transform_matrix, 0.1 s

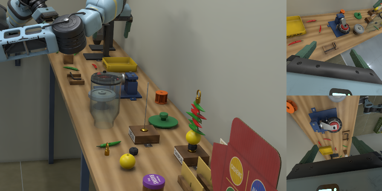R 593 -38 249, -1 36 -93, -100 -5 0, 110. L 436 213 197, 60 -50 -63, -60 -80 6, 110. Base. Camera 189 -1761 643, 29 90 -33, 96 -28 8
right matrix: 0.051 -0.999 -0.015 0.593 -0.932 -0.053 0.357 -0.038 -0.358 -0.005 -0.934 0.249; gripper: 0.110
left matrix: 0.536 -0.596 0.598 0.436 -0.338 -0.801 -0.495 0.213 0.774 0.063 -0.630 0.197; gripper: 0.110
base: 0.000 0.000 0.000

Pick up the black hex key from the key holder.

left matrix: 0.504 -0.651 0.568 0.439 -0.444 -0.759 -0.475 0.203 0.741 -0.013 -0.672 0.189
